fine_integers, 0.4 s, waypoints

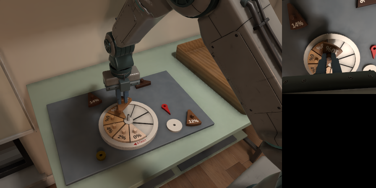R 587 50 92, 0 0 -100, -29 -96 0, 12. Base. Camera 110 333 639, 58 -44 -69, -59 -81 3
58659,4978,9222,-31069,4539,1,1177,0,0,0

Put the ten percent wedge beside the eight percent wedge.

58290,3122,7088,-31475,48,49,0,3,1,2
